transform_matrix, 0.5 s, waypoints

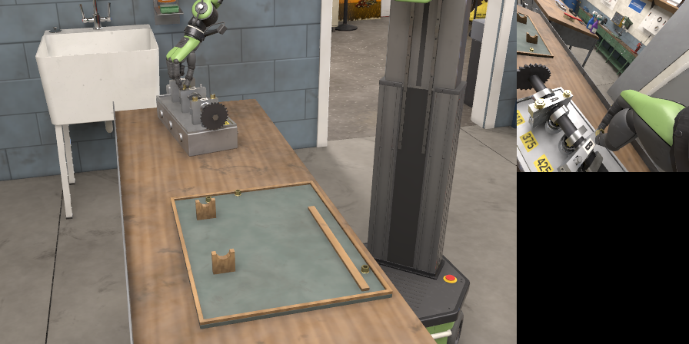R 421 -582 1019, 1 0 -100, 95 -31 1, 1, tips 14 35 125, 16 59 126, 7 44 70, -11 42 62. Base. Camera 1857 467 1562, -79 -44 -43, -48 88 -1
matrix: 0.313 0.950 0.009 0.421 0.950 -0.313 0.003 -0.582 0.006 0.008 -1.000 1.019; gripper: 0.001; thumb: 0.014 0.035 0.125; index: 0.016 0.059 0.126; middle: 0.007 0.044 0.070; ring: -0.011 0.042 0.062
base: 0.000 0.000 0.000

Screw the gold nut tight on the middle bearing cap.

matrix: 0.314 0.949 0.007 0.421 0.949 -0.314 0.003 -0.582 0.005 0.006 -1.000 1.019; gripper: 0.006; thumb: 0.008 0.033 0.125; index: 0.023 0.062 0.126
